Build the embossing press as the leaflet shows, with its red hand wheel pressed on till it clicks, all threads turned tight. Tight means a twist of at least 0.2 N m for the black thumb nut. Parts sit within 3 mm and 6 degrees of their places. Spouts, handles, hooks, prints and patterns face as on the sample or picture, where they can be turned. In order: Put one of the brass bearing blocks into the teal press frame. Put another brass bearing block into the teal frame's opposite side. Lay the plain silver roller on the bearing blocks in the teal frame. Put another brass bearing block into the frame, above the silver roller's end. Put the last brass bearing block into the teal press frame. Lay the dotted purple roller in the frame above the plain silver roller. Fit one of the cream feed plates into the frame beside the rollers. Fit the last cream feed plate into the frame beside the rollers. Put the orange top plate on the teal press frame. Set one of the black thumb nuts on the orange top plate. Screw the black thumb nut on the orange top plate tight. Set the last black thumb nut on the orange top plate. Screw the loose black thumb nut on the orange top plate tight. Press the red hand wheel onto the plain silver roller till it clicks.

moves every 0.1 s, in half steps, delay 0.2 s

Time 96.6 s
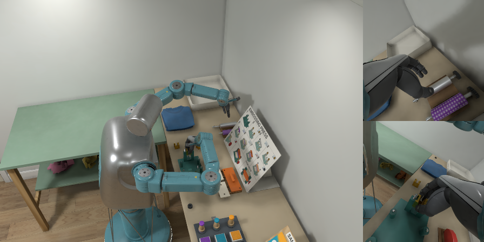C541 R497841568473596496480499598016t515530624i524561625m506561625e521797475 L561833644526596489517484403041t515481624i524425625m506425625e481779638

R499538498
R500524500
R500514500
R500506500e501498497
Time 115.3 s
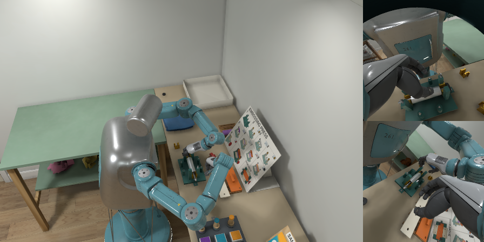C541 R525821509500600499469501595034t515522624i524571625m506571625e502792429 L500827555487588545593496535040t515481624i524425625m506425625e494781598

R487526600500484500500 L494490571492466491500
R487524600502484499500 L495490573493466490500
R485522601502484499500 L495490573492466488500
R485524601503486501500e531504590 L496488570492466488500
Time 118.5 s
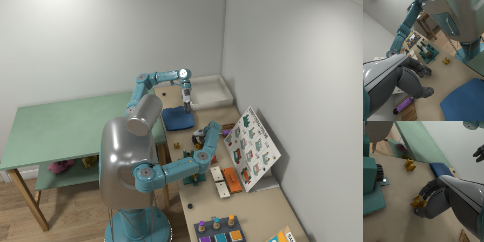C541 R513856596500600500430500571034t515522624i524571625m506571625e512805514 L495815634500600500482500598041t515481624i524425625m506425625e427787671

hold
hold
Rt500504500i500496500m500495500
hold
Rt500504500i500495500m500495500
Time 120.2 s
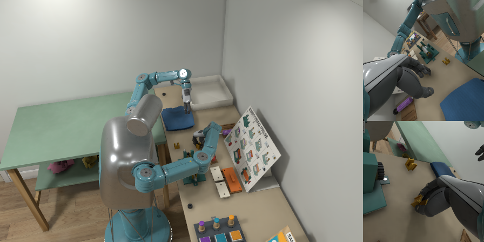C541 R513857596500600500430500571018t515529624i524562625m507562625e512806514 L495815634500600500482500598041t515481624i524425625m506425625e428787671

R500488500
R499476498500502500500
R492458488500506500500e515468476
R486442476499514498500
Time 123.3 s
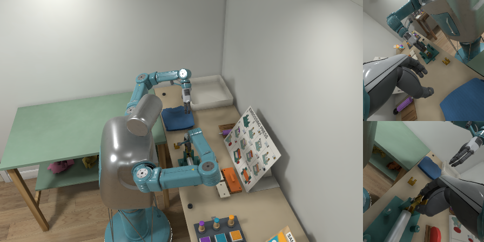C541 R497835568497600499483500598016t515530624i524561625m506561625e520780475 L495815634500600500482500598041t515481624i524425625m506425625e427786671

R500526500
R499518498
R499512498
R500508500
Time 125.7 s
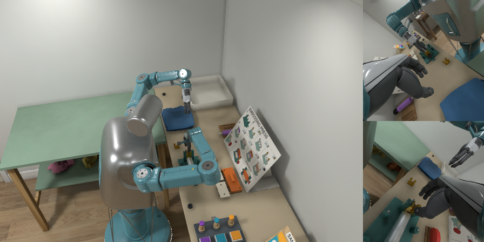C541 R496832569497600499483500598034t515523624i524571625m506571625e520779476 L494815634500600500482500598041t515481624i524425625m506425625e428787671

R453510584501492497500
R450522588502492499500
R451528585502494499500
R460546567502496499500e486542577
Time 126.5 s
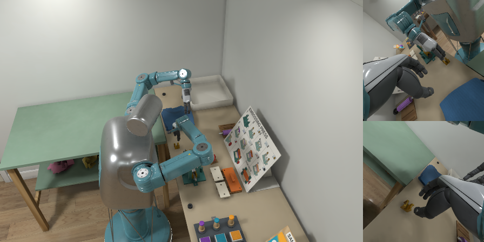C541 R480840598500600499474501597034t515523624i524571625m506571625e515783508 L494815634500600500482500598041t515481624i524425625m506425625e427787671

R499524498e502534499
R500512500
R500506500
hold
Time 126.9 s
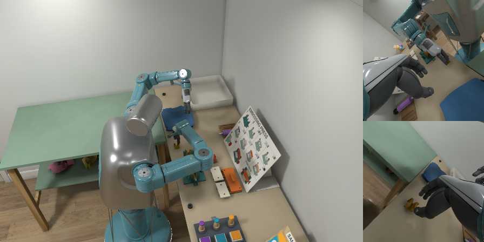C541 R479847598500600500474500597034t515523624i524571625m506571625e516794509 L494815634500600500482500598041t515481624i524425625m506425625e427786671

R500502500
hold
hold
R496508498
R492520498500498500500e500528500
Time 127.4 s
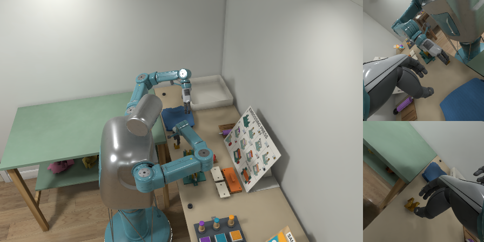C541 R479848598500600500474500597034t515523624i524571625m506571625e516795509 L494815634500600500482500598041t515481624i524425625m506425625e427786671

R492532498e499548498
R497536499e496554498
R500530500e496544498
R500522500e496532498
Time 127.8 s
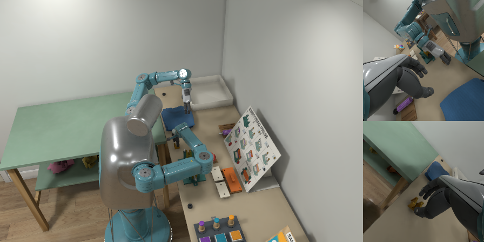C541 R478853598500600500474500596034t515523624i524571625m506571625e515800509 L494815634500600500482500598041t515481624i524425625m506425625e427787671

R500512500e499518498
R500506500
hold
hold
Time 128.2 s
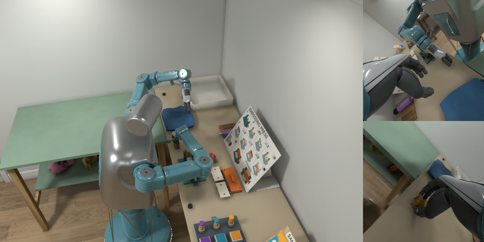C541 R478857598500600500474500596034t515523624i524571625m506571625e515807509 L494815634500600500482500598041t515481624i524425625m506425625e427786671

hold
Rt500505500i500496500m500495500
hold
Ri500496500m500495500
Rt500504500i500496500m500495500
Ri500496500m500495500
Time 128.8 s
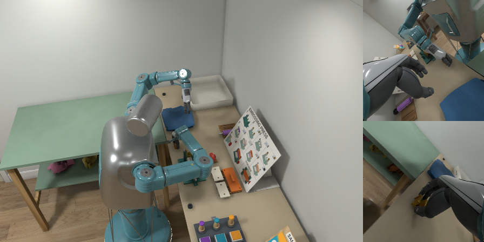C541 R478857598500600500474500596029t515525624i524569625m506569625e515808509 L494815634500600500482500598041t515481624i524425625m506425625e427787671

Rt500503500i500496500m500495500
Rt500499500i500496500m500495500
Ri500495500m500501500
Ri500495500
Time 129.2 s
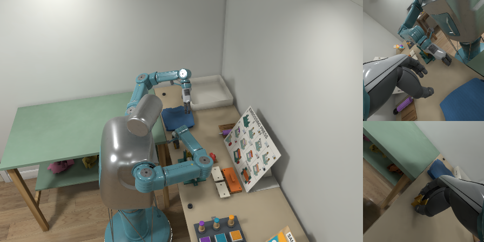C541 R478857598500600500474500596020t515529624i524563625m506563626e515808509 L494815634500600500482500598041t515481624i524425625m506425625e427787671

Rt500503500i499500500m500498499
Rt501508499i499499499m500495499
Rt501507499i499500499
Rt500505499i500498499
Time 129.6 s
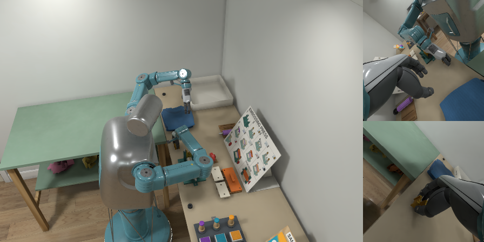C541 R478857598500600500474500596020t515527624i524560626m506563625e515808509 L494815634500600500482500598041t515481624i524425625m506425625e427787671

Rt500505499
Rt500506499i500497500
hold
hold
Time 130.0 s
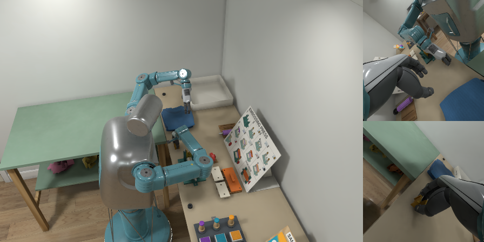C541 R478857598500600500474500596017t515529625i524561625m506561625e515808509 L494815634500600500482500598041t515481624i524425625m506425625e427787671

R500488500t500506498i499497499m500496499
R500474500
R500448500
R500426500
R500414500t500507498e504434502
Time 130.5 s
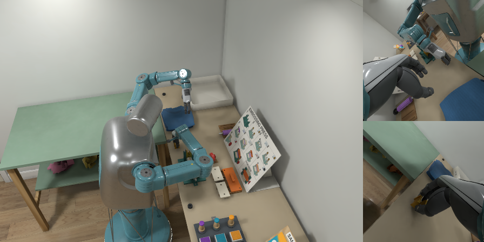C541 R478855598500600500474500596017t515529624i523560626m507560626e515806509 L494815634500600500482500598041t515481624i524425625m506425625e427787671

R501410497t500508498m500496498e502404496
R507410486500498500500i500497499e502400482
R515416468500494500500e506424465
R529436442500490500500e515460440
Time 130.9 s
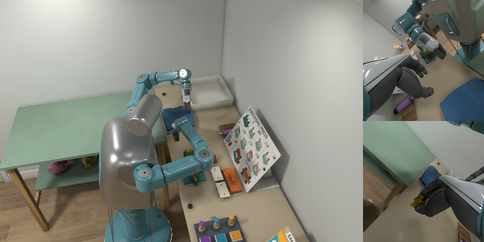C541 R478838597500600500474500596017t515529624i523560626m507560626e516793509 L495815634500600500482500598041t515481624i524425625m506425625e427787671

R540456423500488500500e522490421
R545476408500486500500e523510408
R547490404498484501500e518520404
R550496402498482501500e513528403
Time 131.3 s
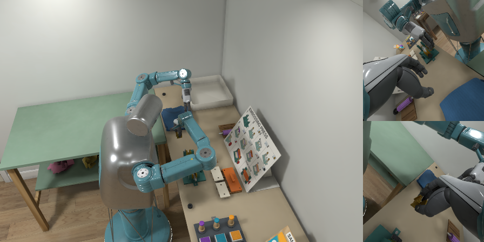C541 R484823586501600500468500595016t515529624i524560625m507560625e518782497 L494815634500600500482500598041t515481624i524425625m506425625e427787671

R549496400498482501500e505526403
R549498400498484501500e498524406
R550496402497484499500
R549498400497482499500
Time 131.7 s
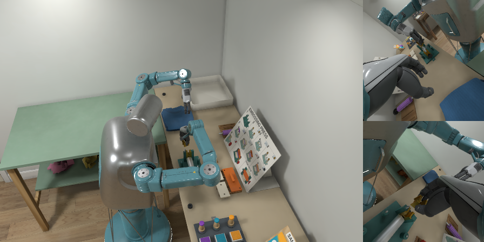C541 R494822566500600501456500590016t515529624i524560625m507560625e521787476 L494815634500600500482500598041t515481624i524425625m506425625e427787671

R549498400498482501500
R550498402498484501500
R550496402499484498500e474510428
R549496400499484498500e472508432
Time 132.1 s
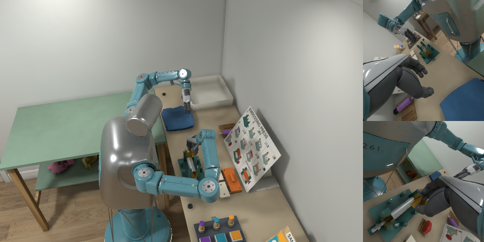C541 R504820545500600501446500584016t515529624i524560625m507560625e518792458 L494815634500600500482500598041t515481624i524425625m506425625e427786671

R551496399498484501500e472506444
R551498399498482501500e473506448
R550498402497482499500e475500459
R546498410497484499500e477494465
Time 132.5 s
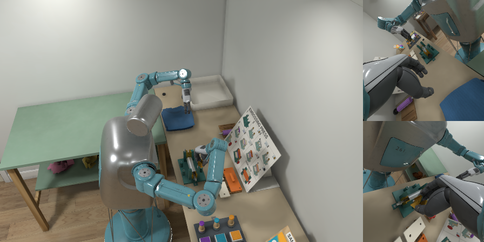C541 R515819524500600501436499577016t515529624i524560625m507560625e513794443 L494815634500600500482500598041t515481624i524425625m506425625e427786671

R539498421497488499500e482494473
R529500442497492499500e489498483
R519500463498494501500
R508498483
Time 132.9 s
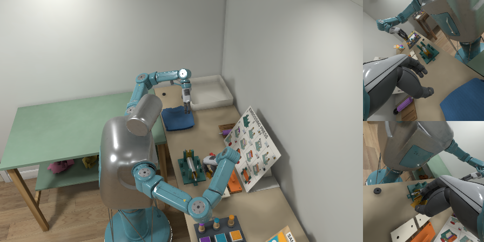C541 R524818505500600501428500569016t515529624i524560625m507560625e508794435 L494815634500600500482500598041t515481624i524425625m506425625e427787671

hold
hold
hold
R500500500 B500500499
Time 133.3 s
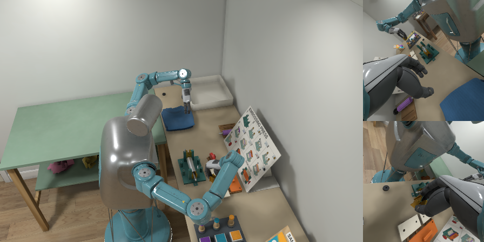C541 R526818500500600501426500567016t515529624i524560625m507560625e507794434 L494815634500600500482500598041t515481624i524425625m506425625e427787671

B500500493
B500500482
B500500469
B500500456
B500501446
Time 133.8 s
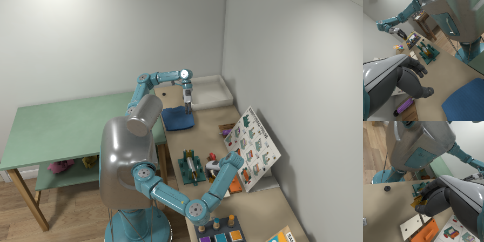C541 R526818497500600500428500569016t515529624i524560625m507560625e504794432 L497815632500600500484500599041t515481624i524425625m506425625e431787671

B500501437
B500500431
B500500427
B500501426
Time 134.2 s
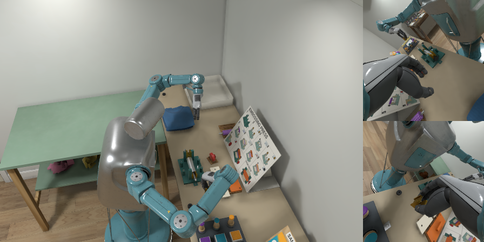C541 R519818479500600500440500580016t515529624i524560625m507560625e487794417 L512815616500600500500500600041t515481624i524425625m506425625e453787665

B500501427
B500500430
B500500436
B500500444
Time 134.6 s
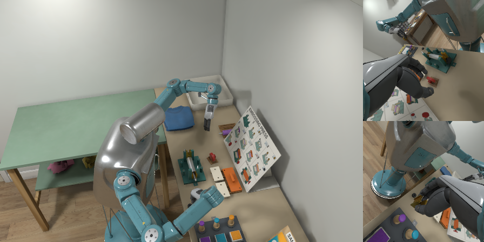C541 R504818455500600500459500591016t515529624i524560625m507560625e459794402 L528815591500600500523500597041t515481624i524425625m506425625e481787652

B500501454
B500501465
B500500478
B500500490
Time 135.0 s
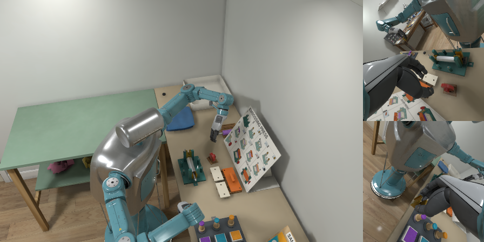C541 R489818439500600500476500597016t515529624i524560625m507560625e436794395 L536815568500600500539500592041t515481624i524425625m506425625e501787637

hold
hold
hold
hold
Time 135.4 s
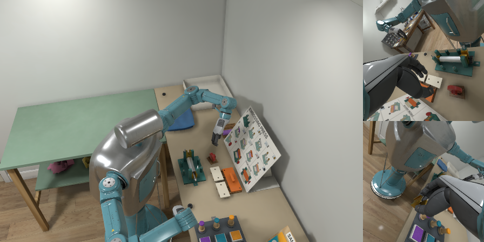C541 R485818436500600500480500598016t515529624i524560625m507560625e430794394 L538815563500600500543500590041t515481624i524425625m506425625e506787633

R503500512
R505502530
R509504554
R515506577
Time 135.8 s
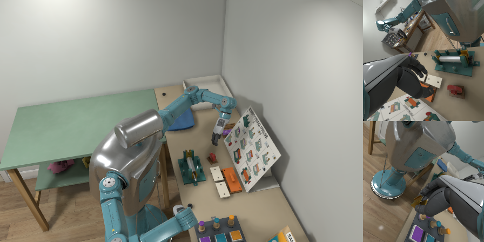C541 R485818437500600500480500598016t515529624i524560625m507560625e431794394 L538815563500600500543500590041t515481624i524425625m506425625e505787633

R520508595
R522508605e554496524
R521508608e561492531
R520508609e563494537
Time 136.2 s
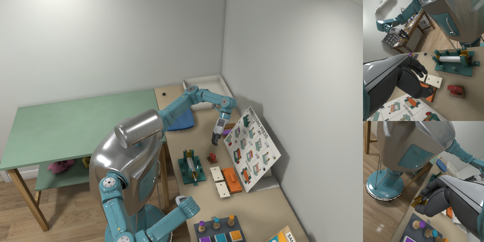C541 R488820452500600500480500598016t515529624i524560625m507560625e438795397 L538815563500600500543500590041t515481624i524425625m506425625e505787633

R520508609e569496546
R521508608e566496550
R522508610e565496555
R522508610e565494562
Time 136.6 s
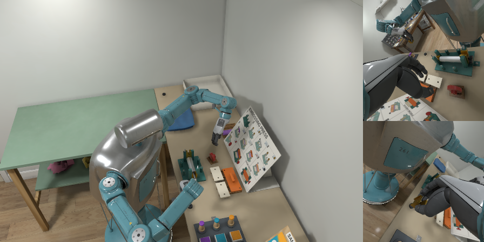C541 R492822475500600500480500598016t515529624i524560625m507560625e452793405 L538815563500600500543500590041t515481624i524425625m506425625e505786633

R521508608e562492569
R523508607e559492574
R522508610e555492579
R522508610e549494585
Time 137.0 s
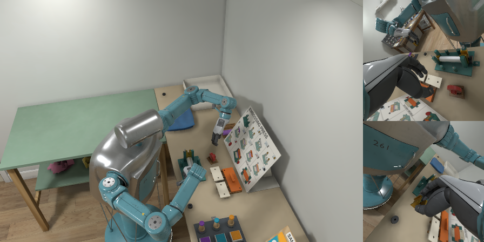C541 R497824498500600500480500598016t515529624i524560625m507560625e466792419 L538815563500600500543500590041t515481624i524425625m506425625e505787633

R522508605e543494587
R519508598e534494583
R516516575e522492562
R511522550e511490538
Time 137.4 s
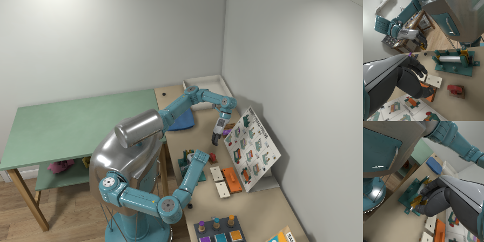C541 R501826522500600500480500598016t515529624i524560625m507560625e477790437 L538815563500600500543500590041t515481624i524425625m506425625e505787633

R505524523e504496517
R502520506e501500504
R500514500
R502508499
